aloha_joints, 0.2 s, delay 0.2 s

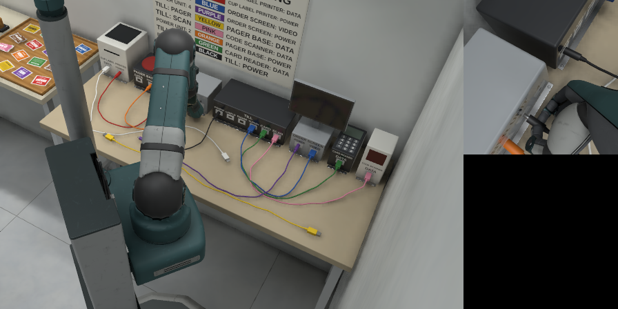R joints -62 54 96 5 123, 338 570 874, -15 80 -59, 52 -44 -73, 1, tips 20 34 107, 19 55 107, 6 45 63. Torso joints 711. Base. Camera -120 -630 2039, 33 59 -74, 90 -42 6
[-1.084, 0.948, 1.668, 0.091, 2.149, 0.01, 0.020, 0.034, 0.107, 0.019, 0.055, 0.107, 0.006, 0.045, 0.063, 0.711, 0.000, 0.000, 0.000]

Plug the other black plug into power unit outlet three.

[-1.083, 0.956, 1.666, 0.083, 2.148, 0.00, 0.021, 0.050, 0.098, 0.022, 0.041, 0.097, 0.006, 0.045, 0.063, 0.711, 0.000, 0.000, 0.000]
